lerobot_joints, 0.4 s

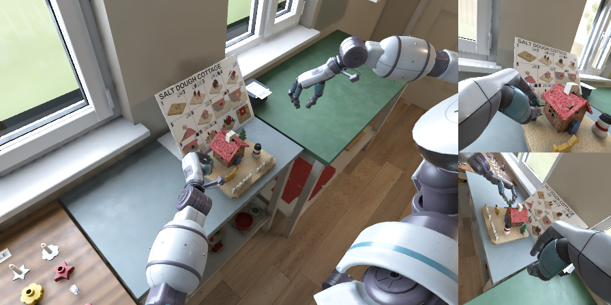R joints 118 84 -86 122 92 -54 -3, 611 -350 202, 0 1 -100, 76 64 1, 21, tips 21 37 154, 30 78 155, 6 79 154. L joints 76 55 -67 114 24 -19 90, 723 57 79, 16 -76 -63, -95 5 -30, 2, tips 23 -49 152, 29 -72 154, 6 -70 151. Torso joints 393. Base. Camera 226 533 926, 42 -50 -75, -72 -69 6
{"right_j1.pos": 117.7, "right_j2.pos": 84.2, "right_j3.pos": -85.9, "right_j4.pos": 121.9, "right_j5.pos": 92.5, "right_j6.pos": -53.9, "right_j7.pos": -3.0, "right_grip.pos": 18, "right_thumb_x.pos": 21.3, "right_thumb_y.pos": 36.8, "right_thumb_z.pos": 153.6, "right_index_x.pos": 30.0, "right_index_y.pos": 78.4, "right_index_z.pos": 154.9, "right_middle_x.pos": 5.6, "right_middle_y.pos": 78.6, "right_middle_z.pos": 154.1, "left_j1.pos": 76.0, "left_j2.pos": 55.3, "left_j3.pos": -67.1, "left_j4.pos": 114.2, "left_j5.pos": 23.8, "left_j6.pos": -19.1, "left_j7.pos": 89.8, "left_grip.pos": 2, "left_thumb_x.pos": 23.4, "left_thumb_y.pos": -49.0, "left_thumb_z.pos": 152.0, "left_index_x.pos": 29.3, "left_index_y.pos": -72.3, "left_index_z.pos": 154.0, "left_middle_x.pos": 5.8, "left_middle_y.pos": -70.1, "left_middle_z.pos": 151.0, "t1.pos": 393.2, "forward.pos": 0.0, "left.pos": 0.0, "turn_left.pos": 0.0}

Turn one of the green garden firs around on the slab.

{"right_j1.pos": 117.7, "right_j2.pos": 84.2, "right_j3.pos": -85.9, "right_j4.pos": 121.9, "right_j5.pos": 92.5, "right_j6.pos": -53.9, "right_j7.pos": -3.0, "right_grip.pos": 18, "right_thumb_x.pos": 21.1, "right_thumb_y.pos": 36.9, "right_thumb_z.pos": 153.6, "right_index_x.pos": 30.0, "right_index_y.pos": 78.4, "right_index_z.pos": 154.9, "right_middle_x.pos": 5.6, "right_middle_y.pos": 78.4, "right_middle_z.pos": 154.0, "left_j1.pos": 84.7, "left_j2.pos": 54.3, "left_j3.pos": -74.0, "left_j4.pos": 114.1, "left_j5.pos": 32.4, "left_j6.pos": -27.2, "left_j7.pos": 86.3, "left_grip.pos": 0, "left_thumb_x.pos": 24.0, "left_thumb_y.pos": -68.3, "left_thumb_z.pos": 144.0, "left_index_x.pos": 29.1, "left_index_y.pos": -59.8, "left_index_z.pos": 149.5, "left_middle_x.pos": 6.6, "left_middle_y.pos": -62.1, "left_middle_z.pos": 146.9, "t1.pos": 393.2, "forward.pos": 0.0, "left.pos": -0.2, "turn_left.pos": 0.0}
